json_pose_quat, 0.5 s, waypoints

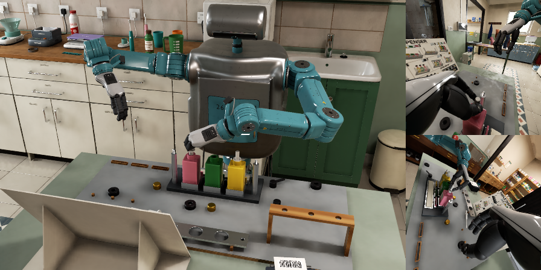R 463 -328 252, -1 1 -100, 71 70 0, 34, tips 15 22 124, 23 72 125, 6 71 125. L 488 -75 179, -50 -49 -71, -71 71 1, 1, tips 15 -34 124, 16 -56 125, 7 -45 63. Base. Camera 1622 247 834, -86 -21 -46, -24 97 0
{"right": {"position": [0.463, -0.328, 0.252], "rotation": [0.005, -0.387, -0.922, -0.002], "gripper": 0.034, "thumb": [0.015, 0.022, 0.124], "index": [0.023, 0.072, 0.125], "middle": [0.006, 0.071, 0.125]}, "left": {"position": [0.488, -0.075, 0.179], "rotation": [0.351, 0.357, -0.854, 0.139], "gripper": 0.001, "thumb": [0.015, -0.034, 0.124], "index": [0.016, -0.056, 0.125], "middle": [0.007, -0.045, 0.063]}, "base": [0.000, 0.000, 0.000]}

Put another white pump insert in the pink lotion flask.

{"right": {"gripper": 0.035, "thumb": [0.015, 0.021, 0.125], "index": [0.023, 0.073, 0.126], "middle": [0.007, 0.071, 0.125]}, "left": {"position": [0.488, -0.075, 0.167], "gripper": 0.000, "thumb": [0.017, -0.045, 0.121], "index": [0.018, -0.046, 0.122]}}
